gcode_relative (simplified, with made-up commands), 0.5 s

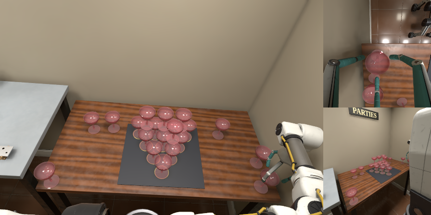R 392 -776 882, 0 0 -100, 50 86 0, 88, tips 0 -50 199, 44 25 200, -44 25 199. Base. Camera -76 -215 1733, 71 -4 -70, 1 -100 7

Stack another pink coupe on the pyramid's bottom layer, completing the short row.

G91 G1 X-0.4 Y0.3 Z-14.1
